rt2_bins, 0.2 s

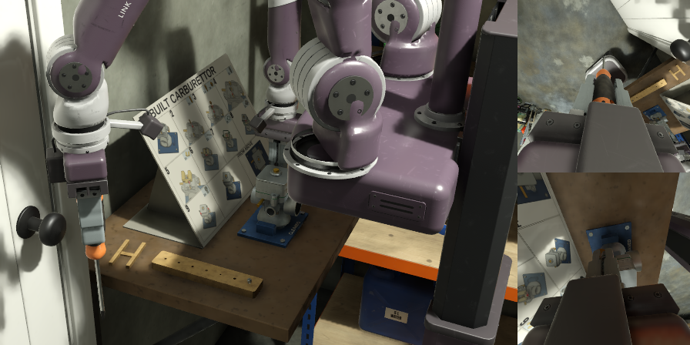R 297 -231 117, 0 0 -100, -100 0 0, 9. L 321 391 321, -1 0 -100, 61 -79 0, 32. Base. Camera -191 1050 852, 34 -81 -48, -92 -40 3

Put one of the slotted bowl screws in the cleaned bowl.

0 128 128 128 128 128 128 193 128 128 128 128 128 128 192 128 128 128
